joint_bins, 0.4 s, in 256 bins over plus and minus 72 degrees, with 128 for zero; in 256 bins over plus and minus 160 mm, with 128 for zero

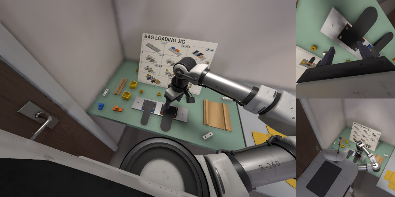R joints 71 101 -86 133 -79 85 10, 587 -19 898, 0 0 -100, -79 62 0, 71. Torso joints 592. Base. Camera 241 20 1375, 57 16 -81, 27 -96 0

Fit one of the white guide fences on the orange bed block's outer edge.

122 124 128 115 125 132 63 165 128 128 128 128
